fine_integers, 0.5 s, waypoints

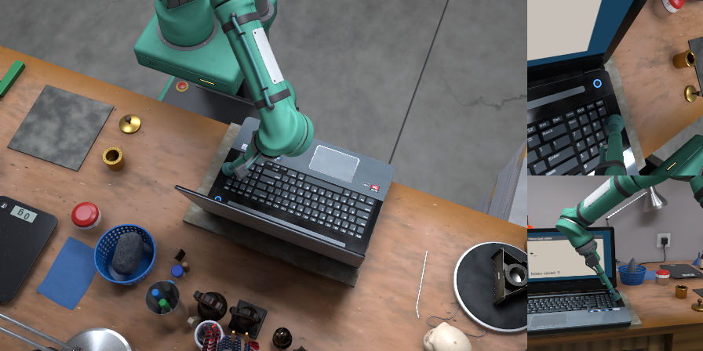R 452 301 39, 0 -47 -88, -12 -87 47, 40. Camera 987 645 1290, -40 -19 -90, -38 92 -2
45174,30080,3894,26443,-1653,440,4000

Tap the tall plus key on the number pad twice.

45181,30244,3943,26431,-1641,451,4000
